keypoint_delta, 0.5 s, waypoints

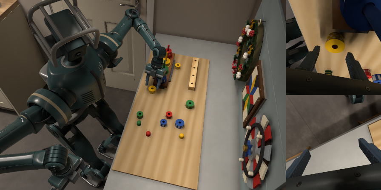R -257 881 300, 0 100 0, 47 0 88, 110. L 61 1056 930, -16 93 -34, 90 0 -43, 60. Base. Camera 1121, 0 78 63, 100 0 0

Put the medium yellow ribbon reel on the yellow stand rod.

R500500500 L501531500500501500500501500 B500500500
